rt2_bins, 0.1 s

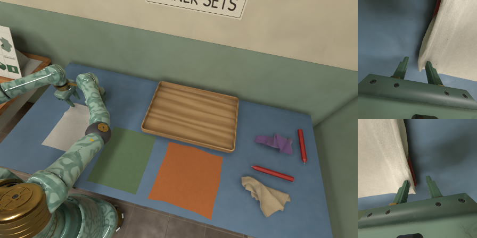R 595 -80 38, -1 -1 -100, 100 -2 -1, 44. L 602 83 41, 1 -1 -100, -100 3 -1, 44. Base. Camera 118 -584 874, 53 7 -85, 22 -97 5

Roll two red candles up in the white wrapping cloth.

0 128 133 128 128 128 128 154 128 128 128 128 128 128 152 128 128 128
